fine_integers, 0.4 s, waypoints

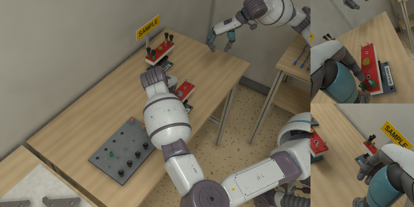R 679 -37 239, 0 0 -100, 83 56 0, 40, tips 22 27 153, 34 88 155, 9 89 154. L 650 358 192, 2 -2 -100, -41 91 -3, 12, tips 22 -35 153, 23 -81 155, 9 -54 93. Camera 92 997 1123, 47 -47 -75, -71 -71 0
67923,-3692,23884,-14724,-27705,12,4045,2165,2744,15301,3412,8780,15473,892,8878,15442,64984,35773,19242,-6522,30580,-404,1230,2156,-3479,15313,2335,-8071,15490,892,-5426,9251

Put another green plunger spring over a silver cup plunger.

67920,-3624,23883,-14729,-27711,27,4058,2150,2757,15301,3409,8784,15471,893,8919,15483,65641,45389,15375,-12719,28550,-708,1216,2176,-3486,15315,2327,-8055,15489,890,-5425,9188
